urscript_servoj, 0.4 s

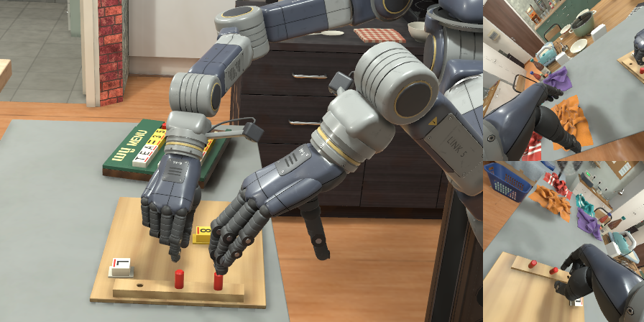R joints -17 77 -84 47 79 -48 -4, 507 252 81, -1 1 -100, 38 92 0, 14, tips 15 27 124, 15 68 126, 6 44 74, -10 40 66, -22 39 59. L joints 82 68 -40 81 66 -96 -19, 428 550 248, 0 0 -100, -100 0 0, 96, tips 15 12 123, 21 -106 124, 4 -106 125, -13 -107 122, -28 -104 102. Torso joints 598. Base. Camera 596 1319 716, -15 -90 -41, -99 14 5
servoj([-0.3054, 1.3410, -1.4602, 0.8216, 1.3810, -0.8437, -0.0767]) # right
rq_move(218) # right
set_thumb([0.015, 0.027, 0.124]) # right
set_index([0.015, 0.068, 0.126]) # right
set_middle([0.006, 0.044, 0.074]) # right
set_ring([-0.010, 0.040, 0.066]) # right
set_little([-0.022, 0.039, 0.059]) # right
servoj([1.4268, 1.1919, -0.6949, 1.4219, 1.1596, -1.6764, -0.3324]) # left
rq_move(0) # left
set_thumb([0.015, 0.012, 0.123]) # left
set_index([0.021, -0.106, 0.124]) # left
set_middle([0.004, -0.106, 0.125]) # left
set_ring([-0.013, -0.107, 0.122]) # left
set_little([-0.028, -0.104, 0.102]) # left
set_torso([0.598])
set_base([0.000, 0.000, 0.0000])

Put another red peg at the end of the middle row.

servoj([-0.3957, 1.3226, -1.4107, 0.6777, 1.4334, -0.8296, -0.2263]) # right
set_index([0.016, 0.068, 0.126]) # right
set_little([-0.021, 0.039, 0.059]) # right
servoj([1.4264, 1.1916, -0.6949, 1.4230, 1.1598, -1.6770, -0.3310]) # left
set_base([0.000, 0.000, 0.0002])
